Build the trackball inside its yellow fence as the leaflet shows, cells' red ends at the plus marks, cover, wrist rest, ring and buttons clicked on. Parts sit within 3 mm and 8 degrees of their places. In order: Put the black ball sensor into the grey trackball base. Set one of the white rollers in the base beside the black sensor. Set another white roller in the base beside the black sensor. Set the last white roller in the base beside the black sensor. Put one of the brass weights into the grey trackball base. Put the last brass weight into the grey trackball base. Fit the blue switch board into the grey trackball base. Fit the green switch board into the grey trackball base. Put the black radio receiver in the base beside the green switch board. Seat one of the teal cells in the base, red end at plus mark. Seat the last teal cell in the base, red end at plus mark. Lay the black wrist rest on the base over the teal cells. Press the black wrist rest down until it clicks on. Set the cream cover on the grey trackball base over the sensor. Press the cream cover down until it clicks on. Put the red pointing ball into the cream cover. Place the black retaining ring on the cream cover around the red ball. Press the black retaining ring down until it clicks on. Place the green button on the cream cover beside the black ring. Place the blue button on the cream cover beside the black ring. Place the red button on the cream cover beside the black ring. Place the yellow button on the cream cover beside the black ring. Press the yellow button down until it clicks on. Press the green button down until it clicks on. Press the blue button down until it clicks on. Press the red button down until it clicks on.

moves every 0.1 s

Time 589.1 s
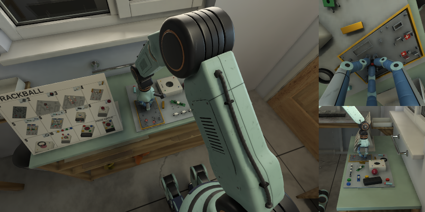C557 R486665360500600500428500430011t500487647i511507646m488507646e520540312 E483557

R500501500
Ri496498498
R500501500
hold
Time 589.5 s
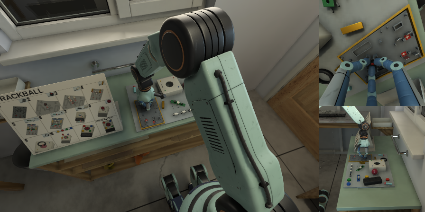C557 R486665360500600500428500430011t500487647i512507646m488507646e520540312 E483557

hold
hold
Rt500502499i498499499m503498499
Rt500499500i499500500m501500500
Rt500498500i502501500m498501500
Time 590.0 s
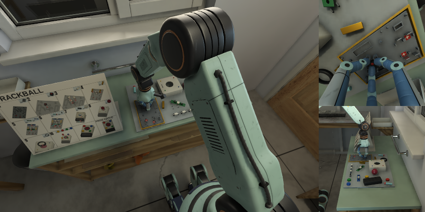C557 R486665360500600500428500430013t500486647i512507646m487507646e520540312 E483557

Rt500497500i503502500m497502500
hold
Rt500498500i501501500m498501500
hold
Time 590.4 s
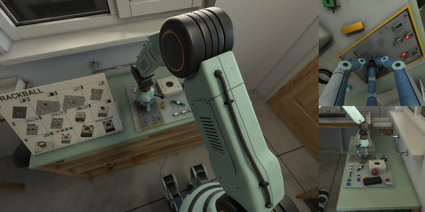C557 R486665360500600500428500430018t500483647i514509646m485509646e520540312 E483557

hold
R500496500
R500489500
R500488500
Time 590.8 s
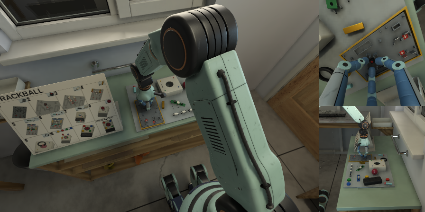C557 R486662360500600500428500430019t500483647i514509646m485509646e520538311 E483557

R500494500t500499500
Ri501500500
hold
Ri501500501
Rt500508500i494496501m507496501
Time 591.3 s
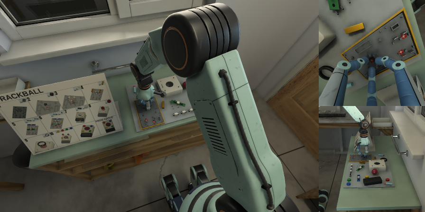C557 R486662360500600500428500430020t500482647i515509646m485509646e521538310 E483557

hold
Rm506496500
Rm503498499
hold
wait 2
